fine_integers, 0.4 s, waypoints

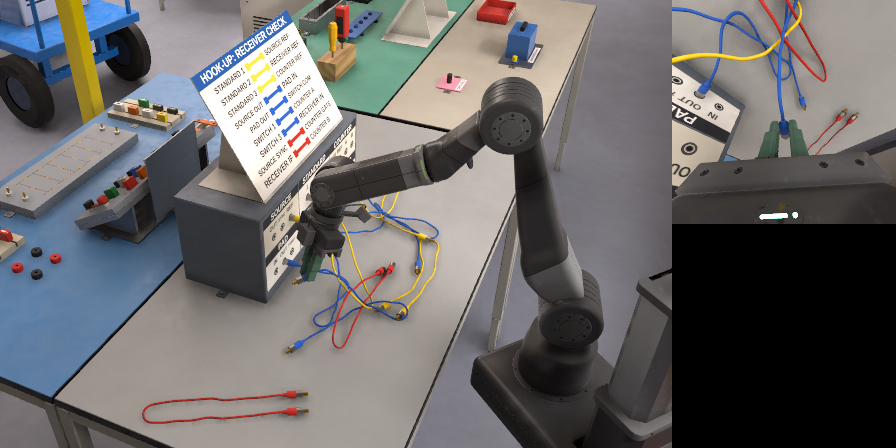R 397 405 153, -2 31 -95, -100 -5 0, 13. Camera -656 863 1136, 72 -36 -60, -44 -90 0
39698,40487,15322,-21028,20058,3384,1339

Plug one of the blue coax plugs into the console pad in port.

44205,38312,17090,-13463,23812,3070,46
